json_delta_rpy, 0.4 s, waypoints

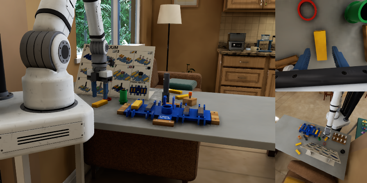R 332 299 868, 0 0 -100, 54 -84 0, 52. Base. Camera -60 -752 1169, 48 84 -24, 87 -49 2

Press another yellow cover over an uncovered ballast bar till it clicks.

{"arm": {"position": {"x": -0.1, "y": -0.1, "z": -33.0}, "rotation": {"roll": -0.1, "pitch": 0.1, "yaw": -0.3}, "grip": 0.38}, "base": {"forward": 0.2, "left": 0.0, "turn_left": 0.0}}
